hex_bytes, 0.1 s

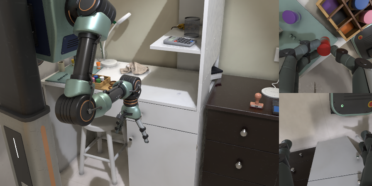R -47 699 1061, 0 100 0, -82 0 57, 126, tips 0 -75 146, 12 74 147, -12 74 147. L -376 611 1659, 0 100 0, 34 0 -94, 17, tips 0 17 145, 12 -17 147, -12 -18 147. Base. Camera 1462, -1 43 90, 100 2 0

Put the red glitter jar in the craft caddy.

80080080080080080000080080080080080080080080080091B87F7C080980880EFAD800800800800800800800800800800800800
